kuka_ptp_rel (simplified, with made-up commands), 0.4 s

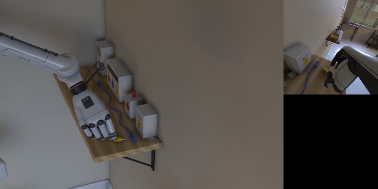R joints 34 -1 116 -63 52 99, 473 -406 29, 34 -15 -93, -33 -94 3, 12, tips 25 43 154, 25 91 156, 9 61 105, -14 57 94, -30 55 84. Torso joints 308. Base. Camera -364 -1525 1050, 56 64 -52, 76 -65 1

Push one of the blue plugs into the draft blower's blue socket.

PTP_REL {A1 0.22, A2 -2.23, A3 1.66, A4 0.39, A5 0.28, A6 -0.88}
GRIP(11.5)
